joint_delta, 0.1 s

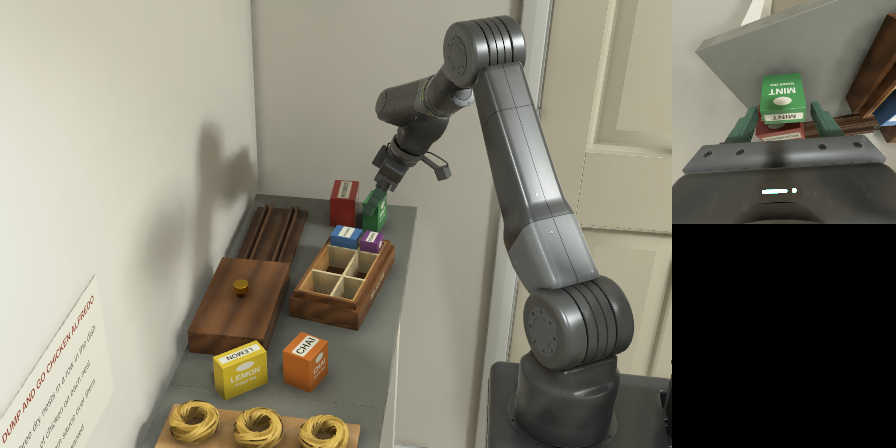R joints 58 53 65 26 46 -63, 416 -557 65, 43 -9 -90, 19 98 0, 74. Torso joints 511. Base. Camera 236 1139 1051, 13 -84 -52, -99 -16 0

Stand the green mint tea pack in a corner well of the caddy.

R501500501505497494480 B500500500
